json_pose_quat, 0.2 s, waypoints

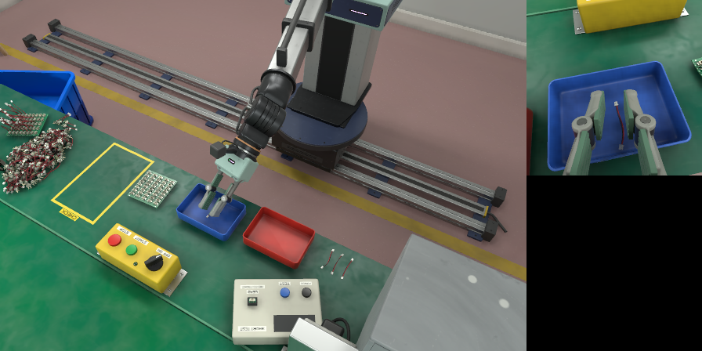R 974 119 32, 79 -15 -59, -18 -98 0, 20. Camera 1376 473 786, -55 -31 -78, -49 87 0
{"arm": {"position": [0.974, 0.119, 0.032], "rotation": [0.040, 0.888, -0.082, 0.451], "gripper": 0.020}}

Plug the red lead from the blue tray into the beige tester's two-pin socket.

{"arm": {"position": [0.975, 0.118, 0.031], "rotation": [0.031, 0.891, -0.058, 0.449], "gripper": 0.000}}
